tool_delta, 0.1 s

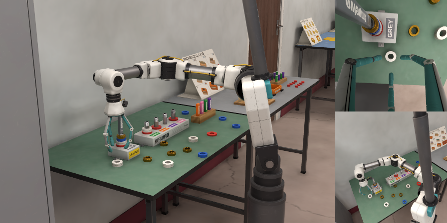R -230 708 1844, 1 100 0, 51 0 -86, 65, tips 0 -38 199, 33 19 199, -34 20 199. Base. Camera 795, 0 29 96, 100 2 0

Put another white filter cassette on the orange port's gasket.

R501499548500499492500t500501500i499500500m500500500 B500500500
